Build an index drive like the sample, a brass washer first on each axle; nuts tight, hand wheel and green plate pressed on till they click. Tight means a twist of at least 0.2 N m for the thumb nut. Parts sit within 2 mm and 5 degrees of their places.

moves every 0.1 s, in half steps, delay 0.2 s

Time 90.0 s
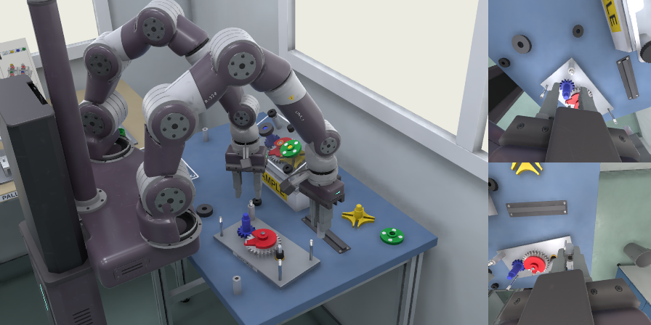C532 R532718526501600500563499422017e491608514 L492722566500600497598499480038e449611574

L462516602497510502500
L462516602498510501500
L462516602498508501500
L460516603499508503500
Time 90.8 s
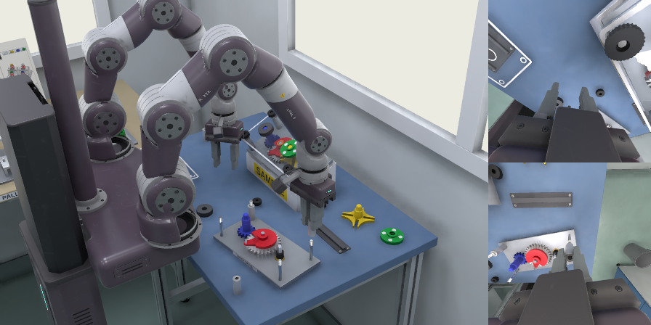C532 R528718526500600500564500423017e487606513 L475729610497599490594499467043e445611599

L484518606502518503500
L500520605503524501505
L521520601504530499500
L544520589506532498505
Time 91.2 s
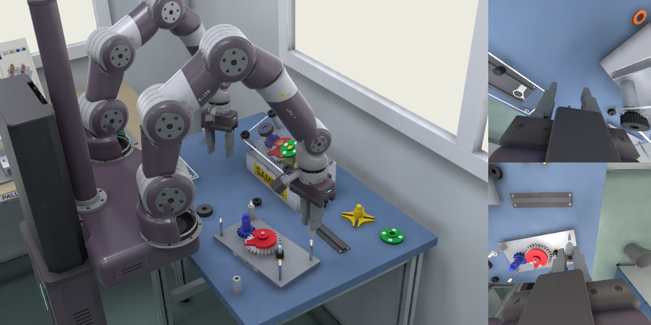C532 R528718526500600500564500423017e487606513 L471733633496599489589499455053e444616614

L562518569509534496500
L576516553510536493506
L582514542509538492500
L581514536507536493504
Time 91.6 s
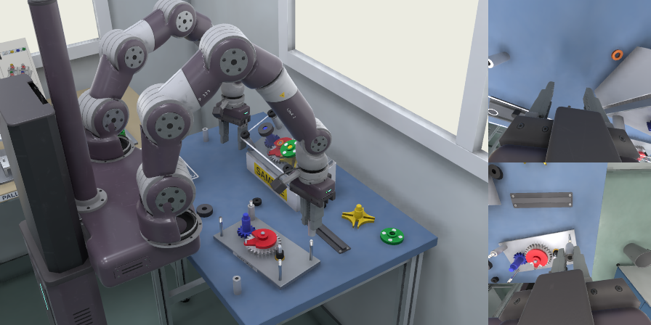C532 R528718526500600500564500423017e487606513 L482737651495600494575500434064e450626623

L579516532507532493500
L562516526506526494500
L540514514504518495500
L522510507502510496500
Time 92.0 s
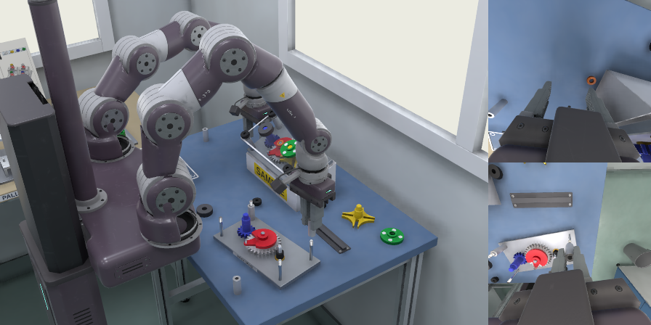C532 R528718526500600500564500423017e487606513 L499741659498600499556500417068e458636626

hold
L500500500
hold
hold
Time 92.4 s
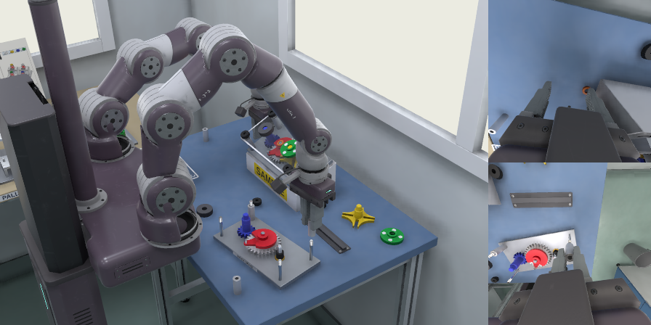C532 R528718526500600500564500423017e487606513 L503743660500600500551500414068e461641627

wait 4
L494508499
L491518497
L493520497
L496514498
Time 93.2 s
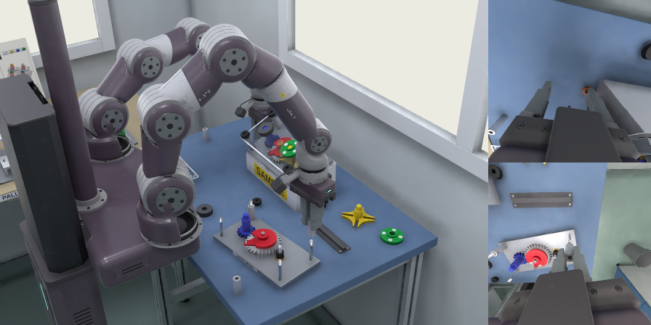C532 R528718526500600500564500423017e487606513 L503744660500600500551500414068e461641627

hold
L499502498
L499500498502500499460
L497500499502500499460
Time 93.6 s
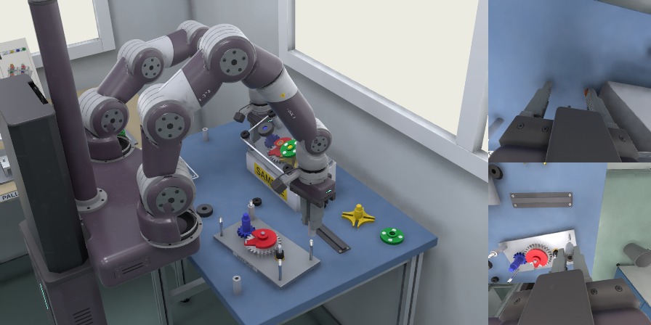C532 R528718526500600500564500423017e487606513 L502747660500600500551500414068e461643627

L497500499500500500460
L498500501500500500490
hold
L499494498
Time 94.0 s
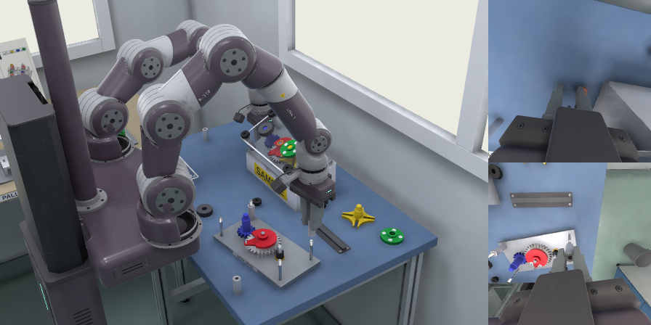C532 R528718526500600500564500423017e487606513 L502747660501600500551500414026e461643627

L499490498
L499490498
L497492499500500500540
L497494499500500500540
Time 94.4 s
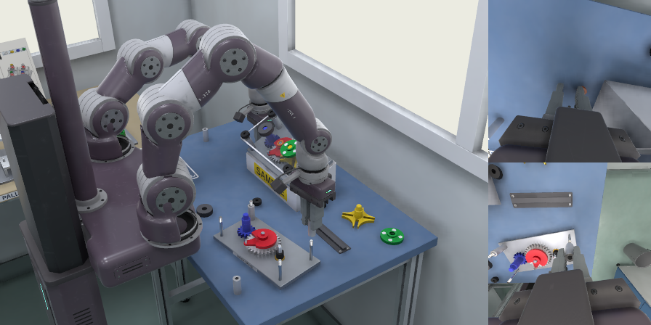C532 R528718526500600500564500423017e487606513 L502746660501600500551500414025e461642627

L500496500500500500539
hold
hold
hold
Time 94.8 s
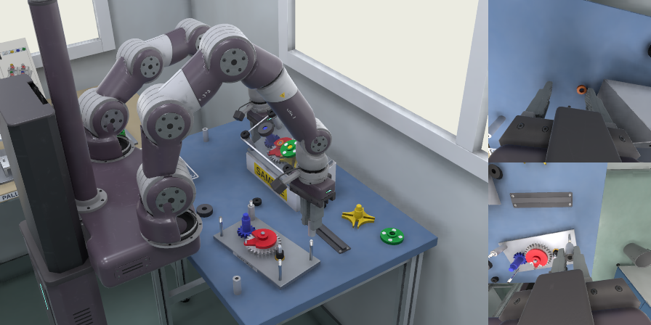C532 R528718526500600500564500423017e487606513 L502745660500600500551500414070e461642627

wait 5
R497510499 L497498499500500500503
R497520499498500501500
R497520499 L499504498
R497518499499500498500 L500510500
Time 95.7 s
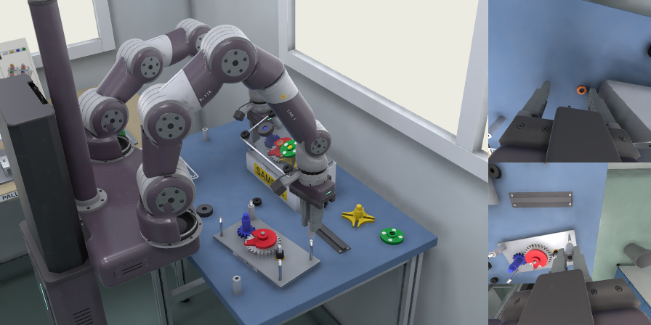C532 R528720526500600500564500423017e487606513 L502745660500600500551500414073e461642627

R499520498 L500512500
R496522498 L499510498
R497528499 L499506498
R499534498
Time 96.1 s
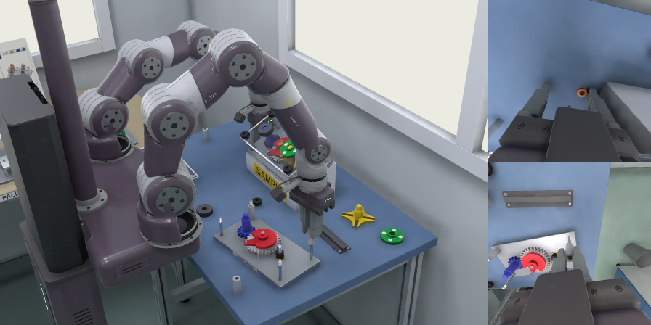C532 R528724526500600499564499423017e491609515 L502748660500600500551500414073e461643627

R499538498
R497536499
R497532499
R497524499
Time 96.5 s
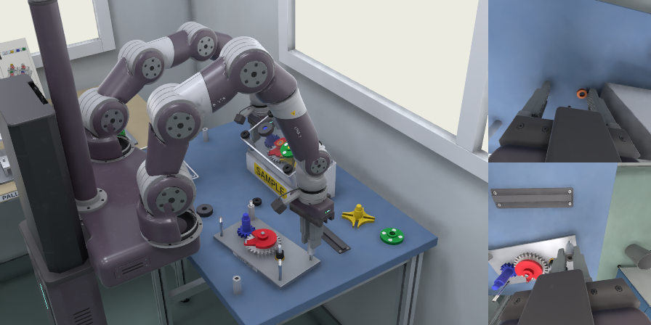C532 R528733526500600499564499423017e495613516 L502748660500600500551500414073e462644628

R497512499
hold
L497498499500500500460
L497498499500500500460
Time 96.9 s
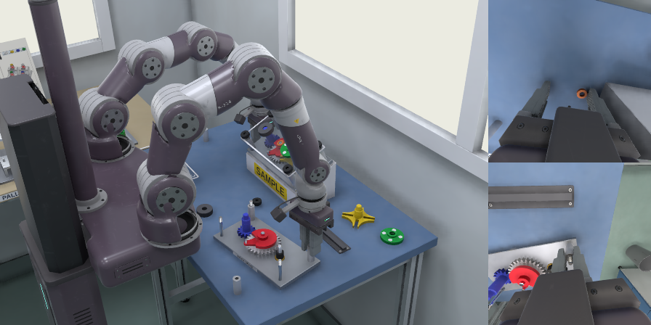C532 R528737526500600499564499423017e498617517 L502748660500600500551500414073e462644627

L499498498500500500460
hold
hold
hold
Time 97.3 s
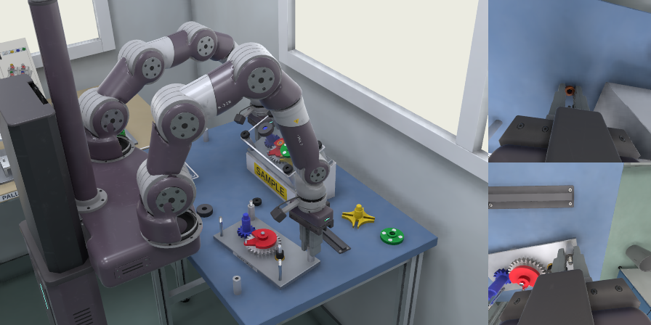C532 R528737526500600499564499423017e498617517 L502748660500600500551500414018e462644627

R497500499500500500511 L498498501500500500495
hold
hold
hold
R499490498 L496492498
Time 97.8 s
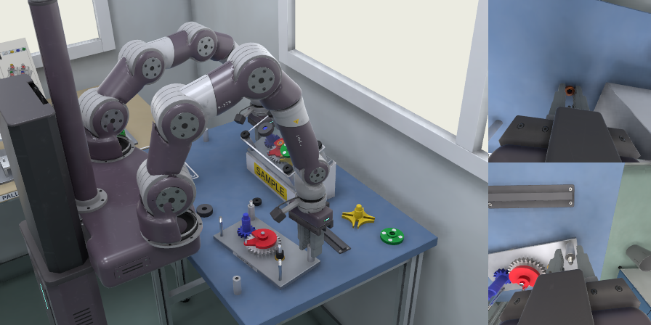C532 R528737526500600499564499423028e499617517 L502748660500600500551500414018e462644628

R499478498 L496480498
R499460498 L481468493
R499444498498500504500 L455462482498500501500
R501446497496500508500 L431458471496500505500
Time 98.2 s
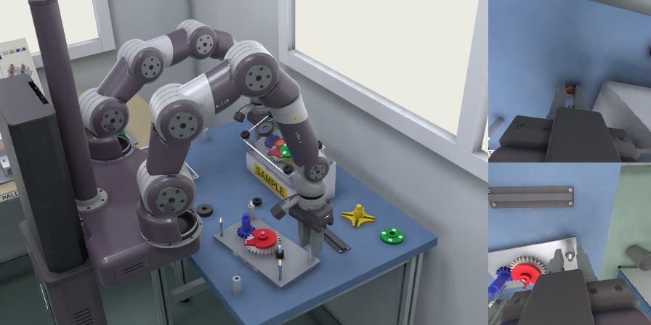C532 R528734526500600499564499423028e497615517 L502746660500600500551500414018e461642627

R508462497494502509500 L415458465496500508500
R526480500496506505505 L411462456496498508500
R553496501498512501500 L417464439496498508500
R572508501502516496507 L437468422497498507500
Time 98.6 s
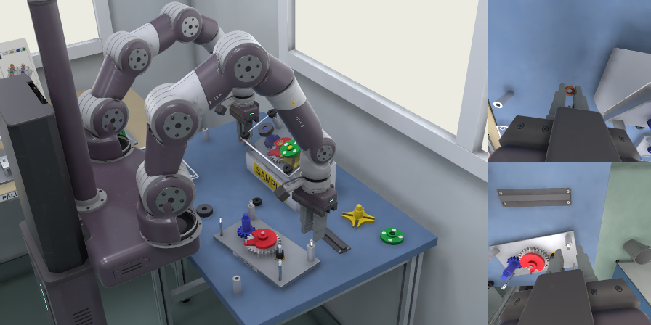C532 R529724526496600496563500423028e493610515 L486737653498600499551500414018e453629624

R578516502506518494500 L460472407498498504500
R566518502504516492500 L480478396497496502500
R542518501503510493500 L498482391497496502500
R520512501 L511486392498496501500
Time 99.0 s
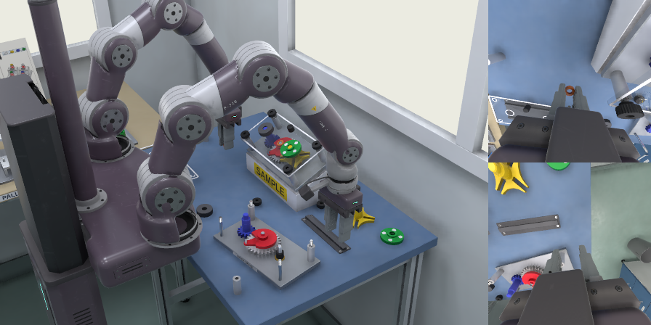C532 R545726526497600499554500416037e501615516 L475730635495600498553500415018e445617614

L518490393499496498500
L524490391498496497500
L528490393498496497500
L531492394499494498500
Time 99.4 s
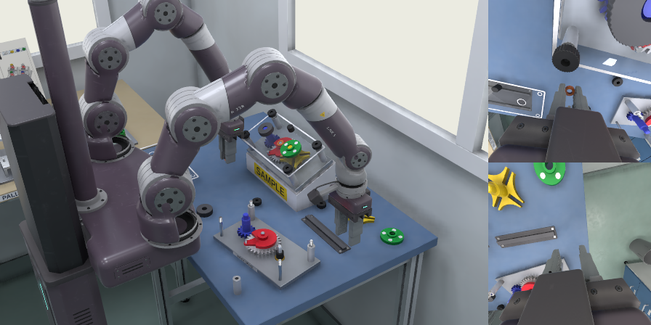C532 R549729526499600499551500414037e505619516 L478728612495600498556501417018e445612601

L531492394499494498500
L531492394498496497500
L531492394498496497500
L529494395498496497500
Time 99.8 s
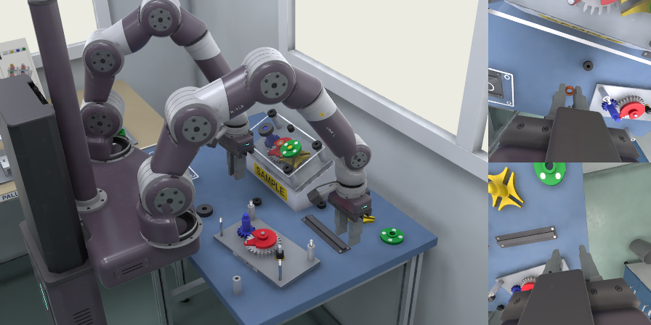C532 R549729526500600499551500414037e505619516 L485726589497600500559502419018e447611588

L531494394498496497500
L531494394499496498500
L531496394499496498500
L528500398498496497500
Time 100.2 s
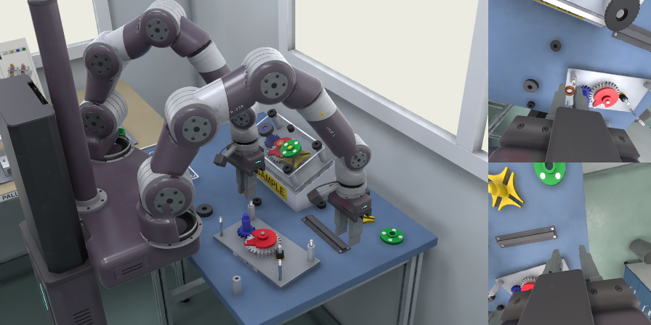C532 R549729526500600499551500414037e505619516 L492725566499600500562501421018e450612576

L524506405498496497500
L518510426499496498500
L513514453
L506512477
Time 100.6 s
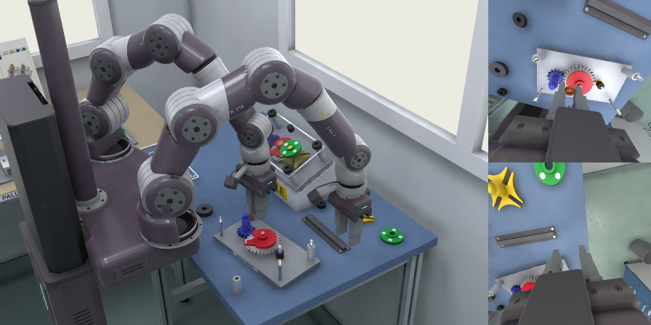C532 R549729526500600499551500414037e505619516 L498726546500600501564501423018e453617564

hold
L497500499499500498500
hold
hold
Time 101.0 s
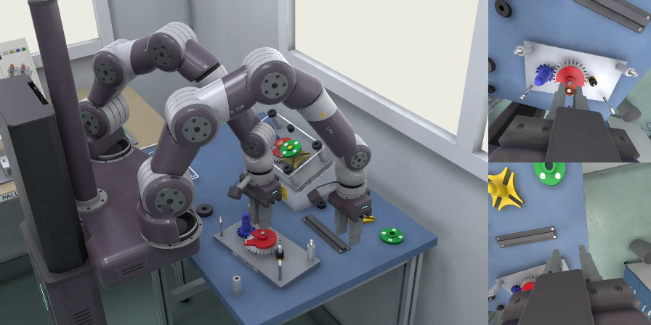C532 R549729526500600499551500414037e505619516 L500728541500600500565500424018e455620560

hold
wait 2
L500512500502500499500
L502524499
L502526499502500499500
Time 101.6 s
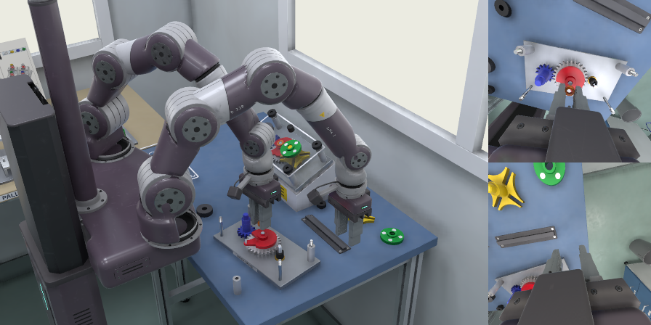C532 R549729526500600499551500414037e505619516 L500728541500600500565500424018e455620560

L500522500
L497518502
L497512502
L497506499
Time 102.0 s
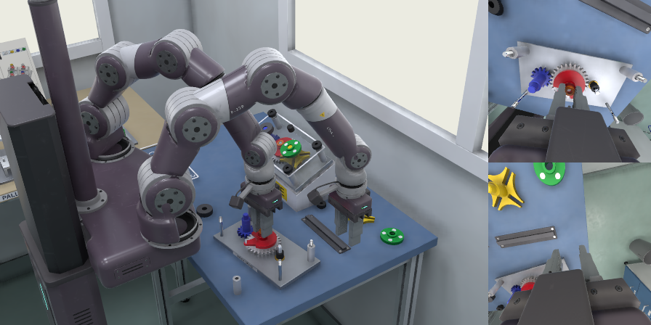C532 R549729526500600499551500414037e505619516 L501734541500600502565501424018e458624559

hold
hold
L498500501500500500511
hold
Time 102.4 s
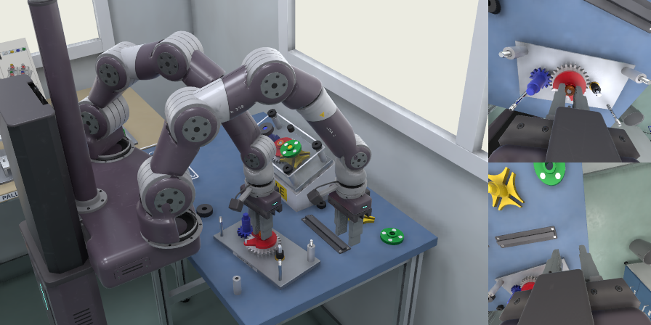C532 R549729526500600499551500414037e505619516 L500735541501600502565501424018e458625558

hold
hold
R498498504 L498496501
R502498513 L497484499
R506498527 L496468505
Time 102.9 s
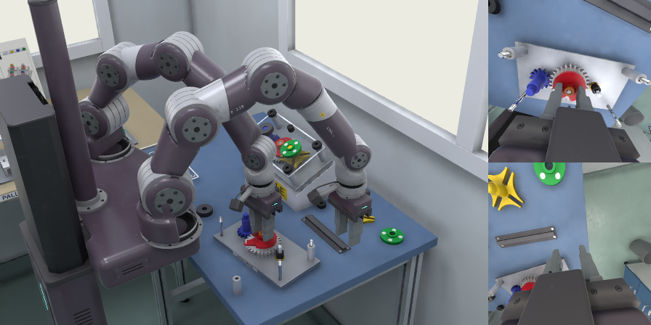C532 R549729526500600499551500414037e505619516 L501736541501600502565501424029e459625558

R513498549 L489452524
R520498571 L483442547500502500500
R524500584 L477448570
R527500592502500499500 L473464590500502500500
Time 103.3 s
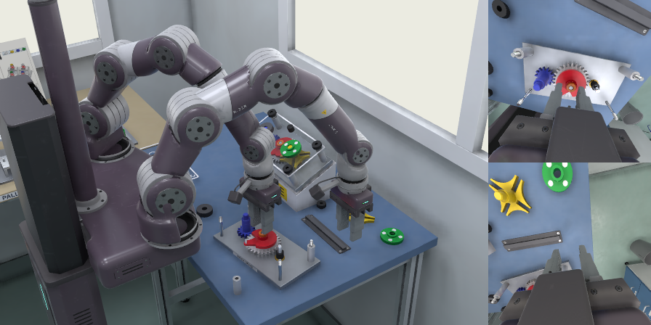C532 R551729532499600499551500414037e506620519 L500729543501600502565501424029e456620561

R526502595 L471478598500504500500
R527504592 L468486600503504501500
R524508584 L468492600503504501500
R521510572 L466496601
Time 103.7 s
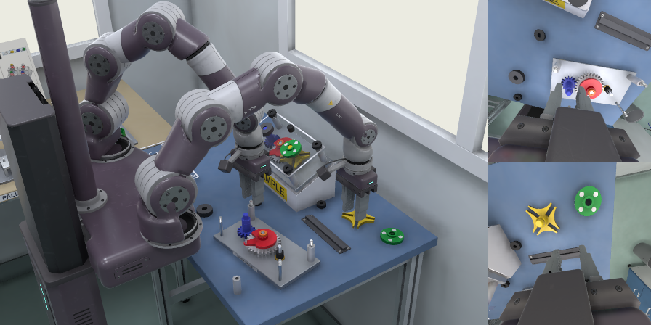C532 R557729552499600499551499414037e509627530 L494721561501600500563499422029e448611572

R513510549 L467500603503504501500
R506510527 L469502602503504501503
R502506511 L468504600503504501500
L468506600
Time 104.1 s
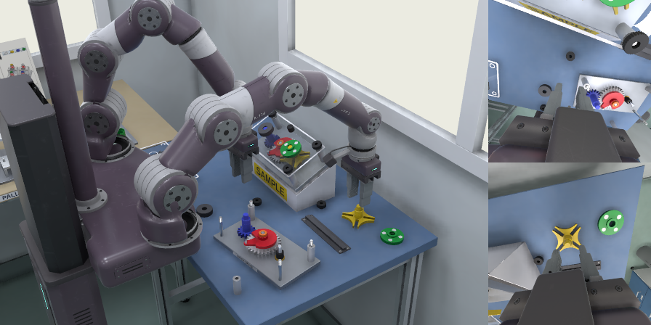C532 R562732567499600499551499414037e512636538 L488720583501600500561499420029e443607583

L468508600503502501500
L467508603503504501500
L467510603503504501500
L469510602503504501500
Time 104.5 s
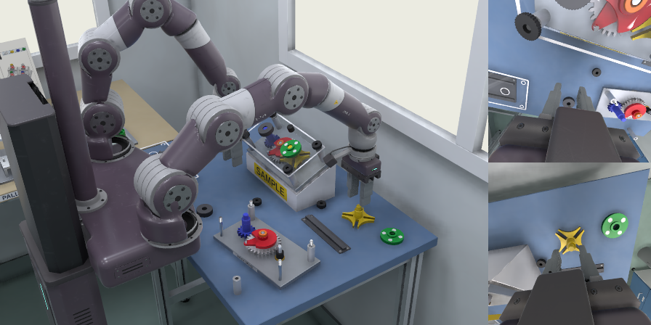C532 R563733569500600500551500414037e513638539 L481722605501600500559499419032e441607593

L468510600
L468512600503504501500
R497498499 L469512602
L469512602503504501500
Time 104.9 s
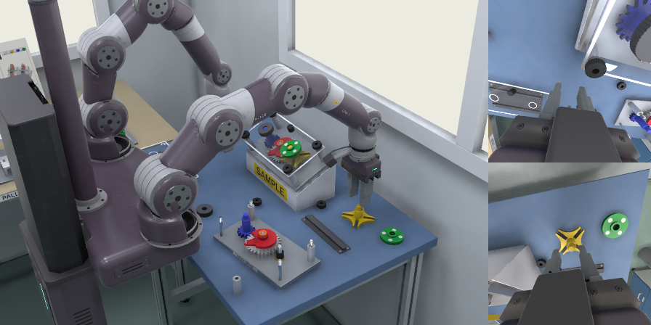C532 R563733569500600500551500414037e513638539 L474724627501600500557499418032e439609605

L468512600
L468512600504502502500
L468512600504504502500
L469514599503504501500
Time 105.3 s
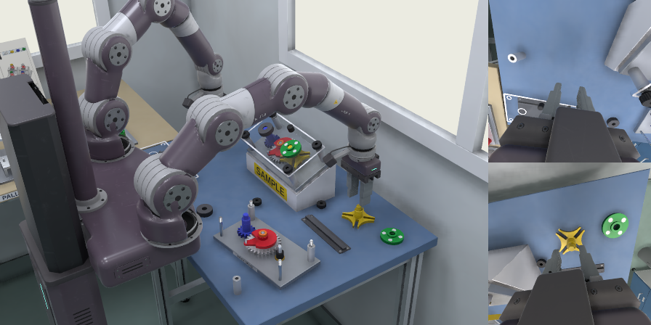C532 R562733569500600500551500414037e513638539 L467727649501600499554499416032e437613618

L471516591
L473516580503502501500
L480516554
L489514531503502501500
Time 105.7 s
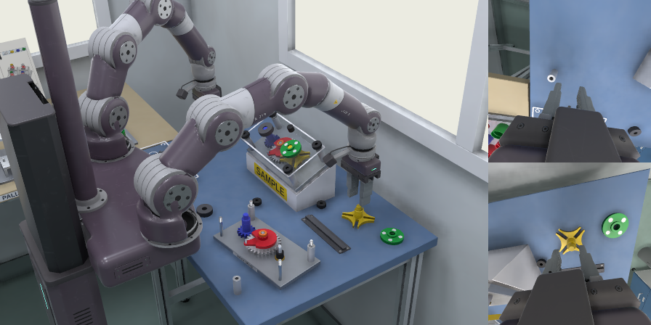C532 R562733569500600500551500414037e513637539 L460730670501600499552499415032e435620631

L494506513
hold
hold
L500498500500500500500
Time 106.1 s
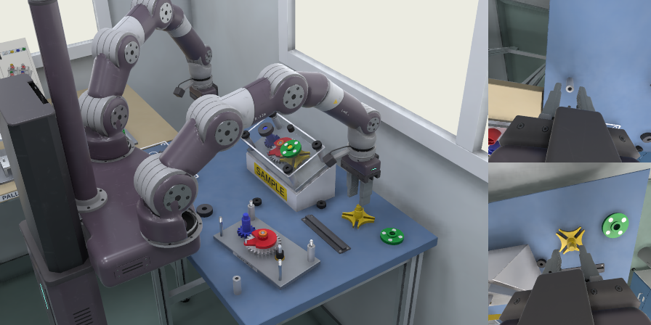C532 R562733569500600500551500414037e513637539 L458733678501600500551500414032e434625636

hold
hold
hold
hold
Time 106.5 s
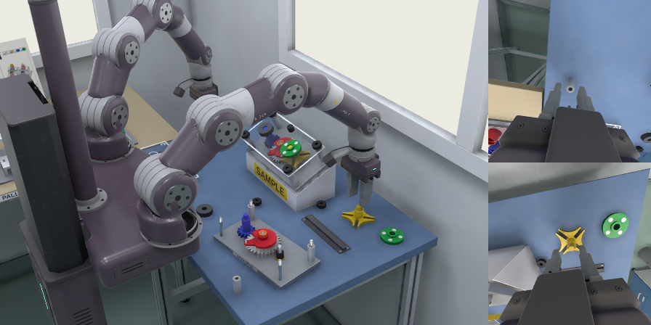C532 R562733569500600500551500414037e513638539 L458733678500600500551500414032e434625636

R501498497 L499498496
hold
R499498496 L501496497
hold
hold
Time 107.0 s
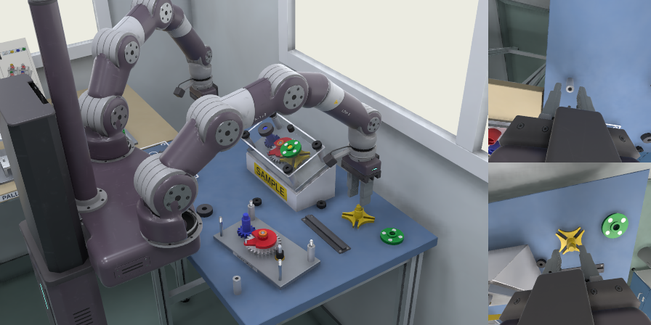C532 R563733569500600500551500414037e513638539 L458733678500600500551500414032e434625636

hold
R499512496 L497506495
R500524493 L495514492
R500534493 L495522492
R499536496 L496526493
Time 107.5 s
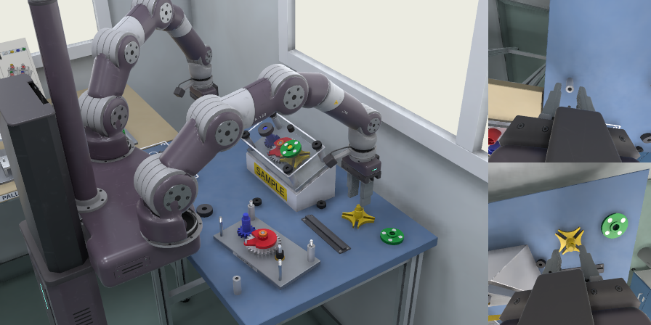C532 R563734568500600500551500414037e513638539 L458734678500600500551500414032e434625636

R499534498 L498524497
R499524498 L498516497
R499512498 L499506498
R499502498502502499500 L499500498
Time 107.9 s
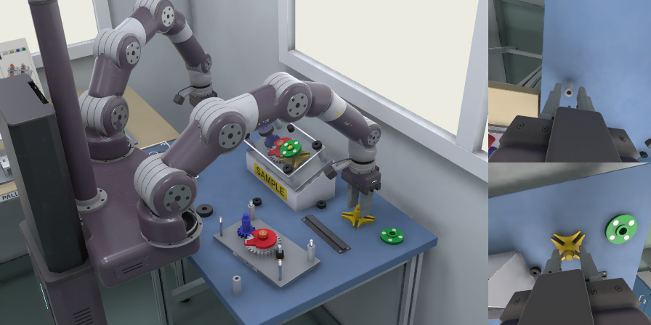C532 R563742568500600499551500414037e515643539 L457739677500600500551500414032e435628637

hold
hold
hold
R499498498500500500463 L499498498500500500467
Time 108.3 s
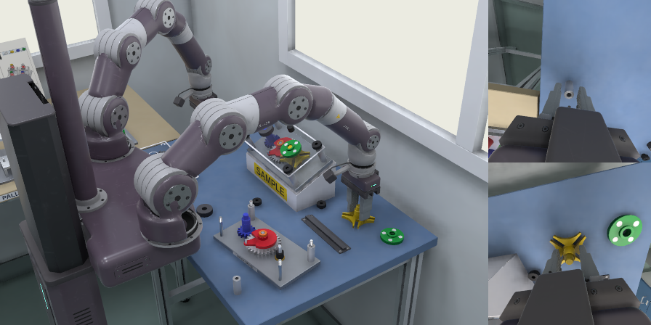C532 R563744568500600500550500414037e515644539 L457741677501600500551500414032e435629638

hold
hold
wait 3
R499490498500498500500 L499488498
R499480498500496500500 L500476493
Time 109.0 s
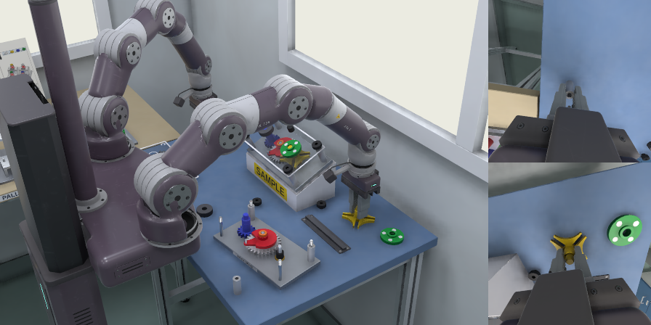C532 R563744568500600500550500414021e515644539 L457741677500600500551500414016e435629638

R499466498500490500500 L510468475500498500500
R499458498500482500500 L519466452500494500500
R501452497500478500500 L529462431500490500500
R498454497500476500500 L538460415500490500500
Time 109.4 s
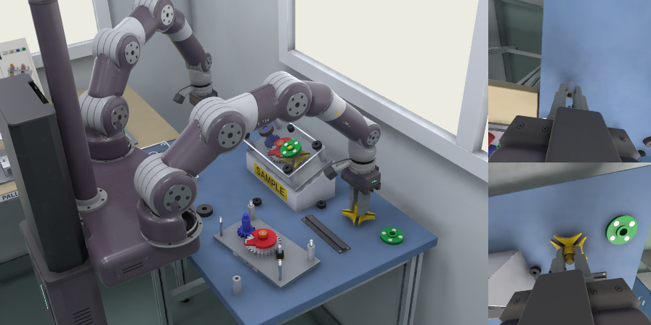C532 R563740568500600500554500416021e514641539 L458737675500600500552500414016e435625635

R499462498500482500500 L541460409497488499500
R499476498500490500500 L541464409497488499500
R499488498500494500500 L538468415497490499500
R499496498 L532472424497490499500
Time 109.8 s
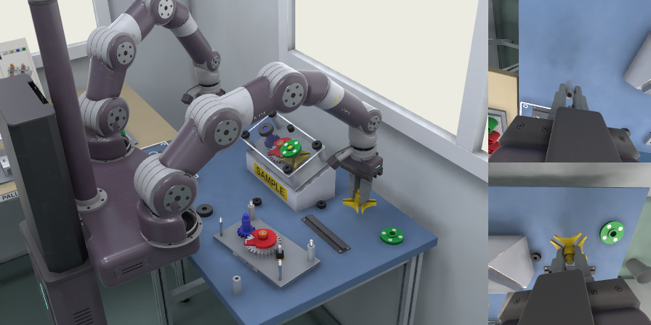C532 R563730568500600500567500426021e512636538 L466728658500600501558501419016e438616623

L521480445497492499500
L514488467
L506494484
hold
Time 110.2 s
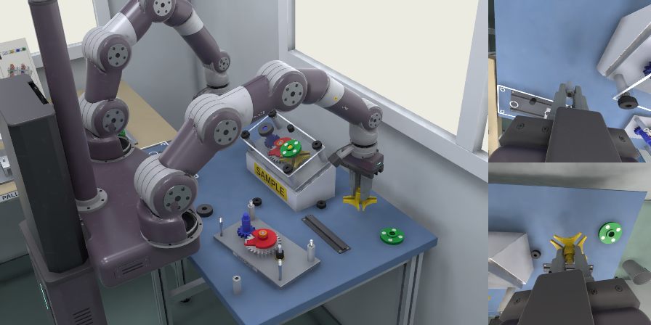C532 R563729568500600500569500427021e512635538 L473723642500600501564501423016e439611613

L499498498
hold
B499500500
B492500500
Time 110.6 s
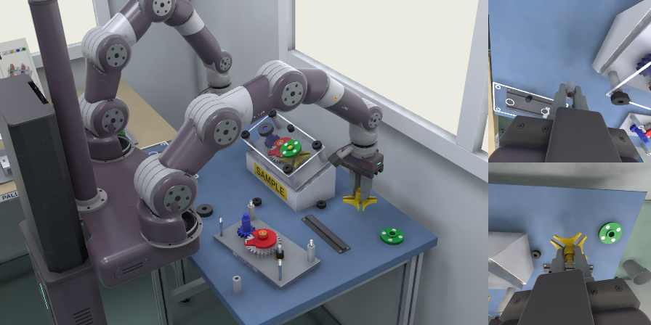C532 R563729568500600500569500427021e512635538 L474722640500600500564500423016e439611612

B479500500
B464500500
B453500500
B446499500
